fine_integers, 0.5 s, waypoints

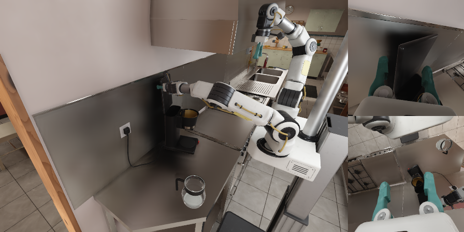R 258 -105 743, 0 0 -100, 0 100 0, 72. L 734 71 524, 83 -49 -27, -51 -86 0, 72. Camera 79 906 900, 50 -72 -49, -82 -57 1
25783,-10451,74335,-1,-31407,12,7200,73355,7082,52400,21970,-5972,16683,7191

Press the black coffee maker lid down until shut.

25901,-10607,74335,1,-31407,-2,7200,76129,4890,52200,21827,-5909,16852,7190
